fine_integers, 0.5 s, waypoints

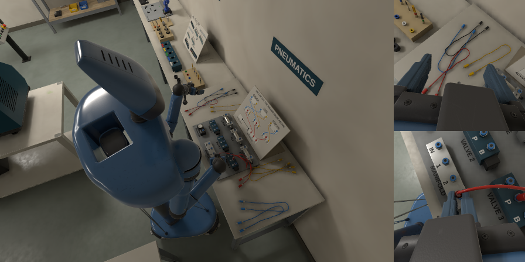R 336 -70 881, 32 56 -76, 87 -50 0, 11. L 503 371 1058, 72 26 -64, 34 -94 0, 94. Base. Camera -39 -604 2134, 26 51 -82, 82 -57 -10
33626,-6974,88102,-23043,-13353,-8393,1149,50348,37080,105769,-26771,-4740,-12519,9400,0,0,0

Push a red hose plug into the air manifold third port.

33697,-6994,86010,-23060,-13350,-8394,16,50355,37076,105775,-26768,-4739,-12524,9400,-6,5,2
